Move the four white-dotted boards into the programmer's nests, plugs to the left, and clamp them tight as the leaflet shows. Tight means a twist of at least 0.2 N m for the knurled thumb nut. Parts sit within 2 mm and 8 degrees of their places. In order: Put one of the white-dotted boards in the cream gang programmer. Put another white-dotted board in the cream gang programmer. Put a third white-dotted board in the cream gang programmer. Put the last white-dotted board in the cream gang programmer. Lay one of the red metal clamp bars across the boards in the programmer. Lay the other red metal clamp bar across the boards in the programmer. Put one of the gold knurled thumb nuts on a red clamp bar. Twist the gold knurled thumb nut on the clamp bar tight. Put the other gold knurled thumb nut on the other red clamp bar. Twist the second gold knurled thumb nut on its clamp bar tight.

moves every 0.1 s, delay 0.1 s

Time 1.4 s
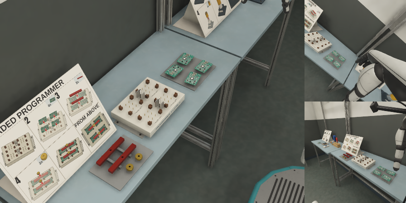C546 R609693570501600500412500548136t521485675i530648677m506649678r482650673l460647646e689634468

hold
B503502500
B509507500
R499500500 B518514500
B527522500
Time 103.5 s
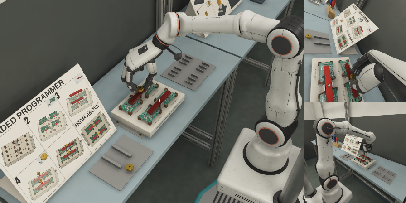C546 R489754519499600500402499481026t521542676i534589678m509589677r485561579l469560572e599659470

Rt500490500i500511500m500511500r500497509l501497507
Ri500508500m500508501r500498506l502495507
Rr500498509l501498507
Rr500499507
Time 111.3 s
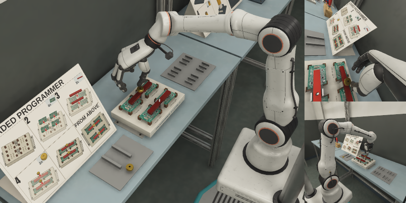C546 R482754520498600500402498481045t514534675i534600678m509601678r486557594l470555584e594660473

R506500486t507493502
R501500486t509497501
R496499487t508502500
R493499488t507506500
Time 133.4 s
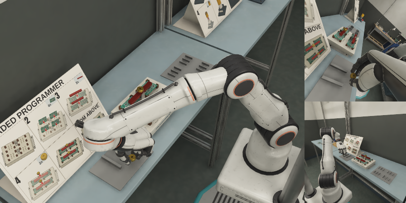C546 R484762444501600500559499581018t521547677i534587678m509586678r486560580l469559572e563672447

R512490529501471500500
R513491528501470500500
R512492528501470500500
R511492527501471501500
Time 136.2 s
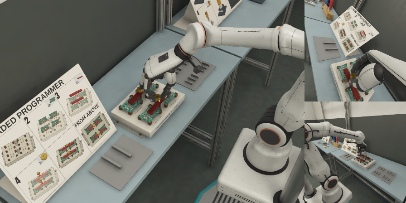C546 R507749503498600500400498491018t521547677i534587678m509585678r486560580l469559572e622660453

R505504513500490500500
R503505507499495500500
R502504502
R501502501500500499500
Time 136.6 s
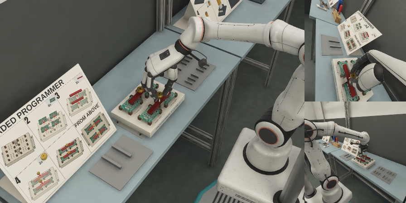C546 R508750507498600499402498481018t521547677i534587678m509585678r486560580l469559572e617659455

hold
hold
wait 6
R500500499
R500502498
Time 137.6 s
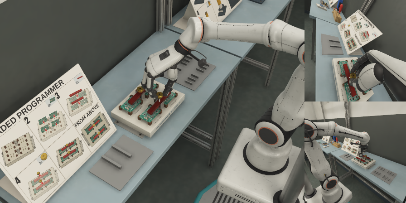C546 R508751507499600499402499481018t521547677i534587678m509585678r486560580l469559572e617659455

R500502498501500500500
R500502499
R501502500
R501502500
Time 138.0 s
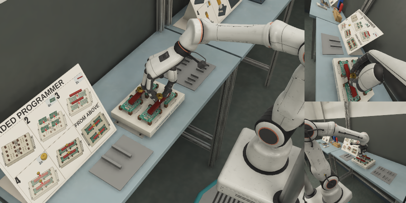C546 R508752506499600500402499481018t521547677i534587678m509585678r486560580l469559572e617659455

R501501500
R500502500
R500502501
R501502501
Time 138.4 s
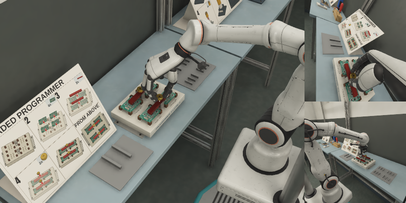C546 R508753506499600500402499481018t521547677i534587678m509585678r486560580l469559572e617659455

R501502500
R500502500
R500502500
R501502500
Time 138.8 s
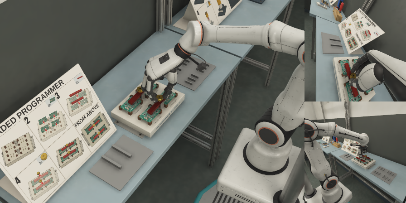C546 R508754506499600500402499481018t521547677i534587678m509585678r486560580l469559572e617659456

R501499500
hold
R500499500
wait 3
Rt501506498i500497499m500498499
Rt500501500i500499500m500499500
Rt500499500i500501500m500501500
Rt500499500i500502500m500502500
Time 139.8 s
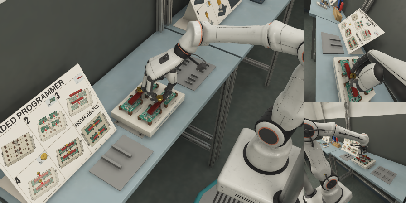C546 R508754506499600500402499481022t521545677i534589678m509587678r486560580l469559572e617659456

Rt500498500i500503500m500503500
Rt500498500i500503500m500503500
Rt500492500i500508500m500508500r500500504l501498504
Rt500488500i500512500m500512500r500498505l500498505
Rt500490499i500508500r500496506l501498508
R501500500r500498508l501498506
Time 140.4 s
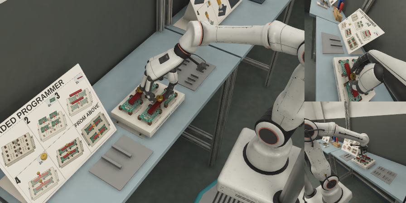C546 R508754506499600500402499481042t521535677i534599678m509598678r486559584l469557576e617659456

Rl500500504
Rr500501505l500500502
Rr500500503l500500503
hold
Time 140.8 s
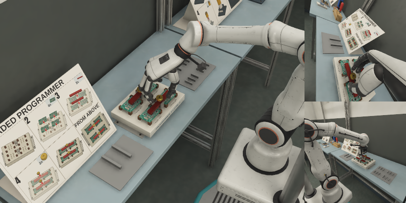C546 R508754506499600500402499481047t521532676i534601678m509601678r486558592l469556582e617659455

Rr500499502
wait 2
R495500499
R490500498
R489501498
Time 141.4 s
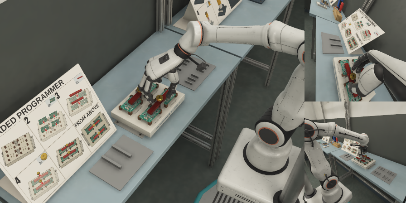C546 R506754506499600500402499481047t521532676i534601678m509601678r486557594l469556584e616659457

R490500497500500501500
R493499493t501501500
R495499489
R493500488t502508500
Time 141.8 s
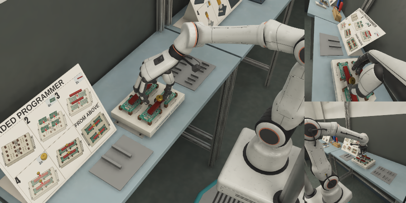C546 R503754504499600500402499481054t519525677i534601678m509601678r486557594l469556584e615659458

R489500490t503511500
R486499496t501514499
R485499501t499516498
R487499508500499501500t495514498
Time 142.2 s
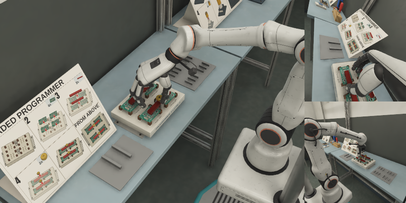C546 R498754500499600500402499482050t527529678i534601678m509601678r486557594l469556584e613658459

R490499513t493507498
R496499517t492502499
R503500516t495498500
R509500512t498495501
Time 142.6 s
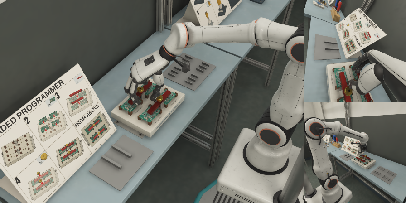C546 R495754505499600500402499481037t520542675i534601678m509601678r486557594l469556584e609658462

R512500507t499493501
R514500502t501491501
R515500497t502489502
R513500492t504489502
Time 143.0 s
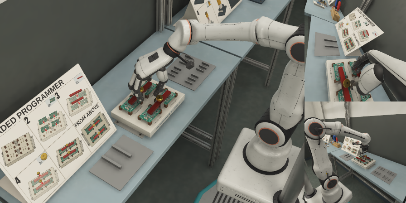C546 R499754508498600500402498481041t516538675i534601678m509601678r486557594l469556584e611658460

R509500488t507491502
R504500485t509496501
R499500485t509501500
R494500487t507505500
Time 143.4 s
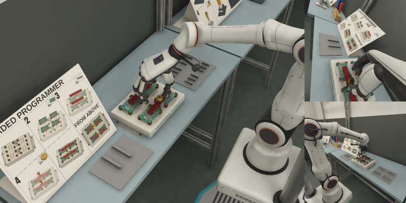C546 R502754504498600500402498480055t520524677i534601678m509601678r486557594l469556584e615659458

R490499490t505508499
R487499495t502510499
R486499500t499511499
R487499507t496511499
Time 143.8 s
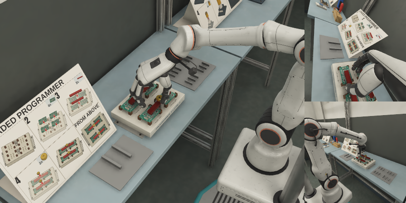C546 R498755500499600500402499481052t529527677i534601678m509601678r486557594l469556584e613658460

R490499512t494507499
R495499516t490507499
R502499517t488501500
R509500514t490496500
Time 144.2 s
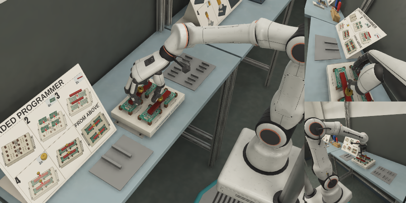C546 R495754505499600500402499481038t525541675i534601678m509601678r486557594l469556584e609658462

R513500509t493492501
R514500503t496489501
R514500497t500490501
R512501492t502491501
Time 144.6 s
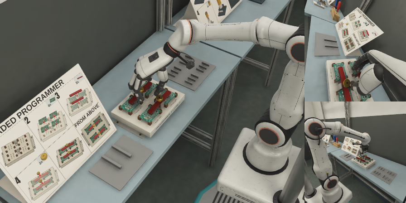C546 R499754508498600500402498481042t514537675i534601678m509601678r486557594l469556584e611658460

R509500489t506493502
R504500487t508496502
R499499486t509500501
R494499487t508504500
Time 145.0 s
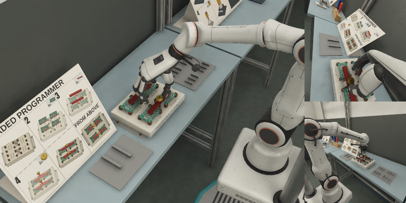C546 R502754504498600500402498481055t517524677i534601678m509601678r486557594l469556584e615659458

R490499489t507508499
R486499495t504511499
R485499501t501513499
R486499507t497513499
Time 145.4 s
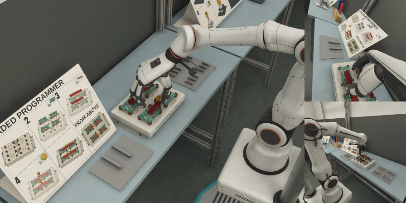C546 R498754500499600500402499481054t528526677i534601678m509601678r486557594l469556584e613658459

R490499512t495508499
R495499516t491506499
R501499517t489500499
R508500514t491496500
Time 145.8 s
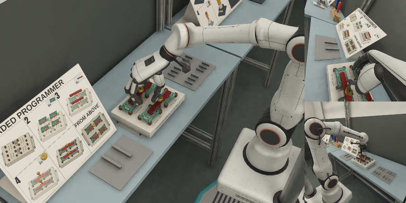C546 R495754505499600499402499481038t525542675i534601678m509601678r486557594l469556584e609658462

R513500509t493492501
R515500504t496489502
R514501498t500488502
R512501492t503489502
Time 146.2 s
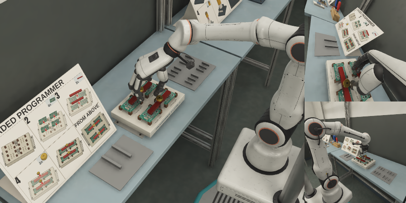C546 R499754508498600500402498481041t515539675i534601678m509601678r486557594l469556584e611658460

R509500488t506491501
R504500486t508495501
R499499486t509500500
R494499487t508504500
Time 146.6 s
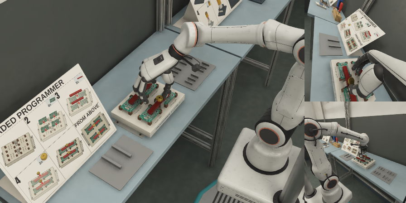C546 R502754504498600500402498481055t517524677i534601678m509601678r486557594l469556584e615659458

R490499489t506507500
R486499495t503510499
R485499501t500512499
R487499508t497512499
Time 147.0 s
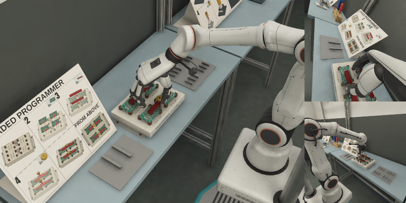C546 R498754500499600500402499481054t528525677i534601678m509601678r486557594l469556584e613658460

R490499512t495508499
R495499516t490508499
R501499518t488502499
R508500514t489497500
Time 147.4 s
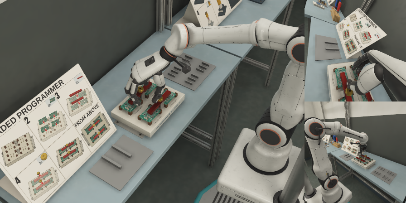C546 R495754505499600499402499481038t526541675i534601678m509601678r486557594l469556584e609658462

R512500509t492492501
R515500504t494489502
R514500498t499488502
R512500493t502491502
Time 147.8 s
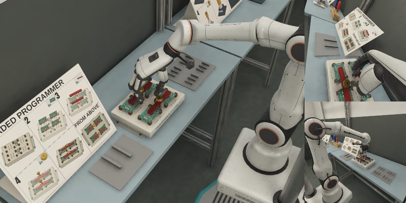C546 R500754508498600500402498481041t514538675i534601678m509601678r486557594l469556584e611658460

R509500489t505492502
R504500487t507495501
R499500487t509499501
R495500487t509503500
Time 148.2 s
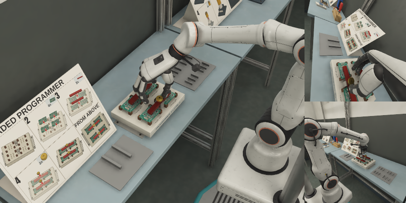C546 R503754504498600500402498481054t516525677i534601678m509601678r486557594l469556584e615659458

R491499488t508507500
R486499489t505510499
R481498491t502511499
R477498503t499510498
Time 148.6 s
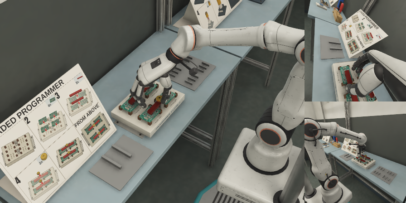C546 R498754499499600500402499481050t525529677i534601678m509601678r486557594l469556584e613658459

R477499514t497503499
R485500512t497499500
Rt497497501
hold
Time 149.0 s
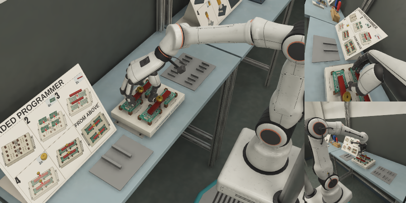C546 R490755502499600499402499480046t523534676i534601678m509601678r486557594l469556584e607658463

hold
R501499501
hold
hold
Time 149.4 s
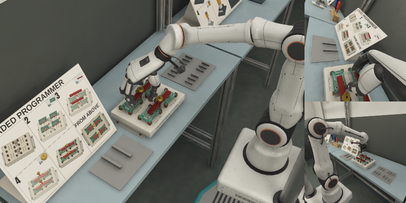C546 R490754503498600500402498481047t521532677i534601678m509601678r486557594l469556584e607658463

R501499501
hold
R501499500
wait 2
R507500513
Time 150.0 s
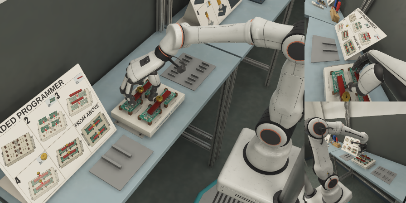C546 R490754503498600500402498481047t521532677i534601678m509601678r486557594l469556584e607658463

R515500523
R520500516
R521500503
R518500496
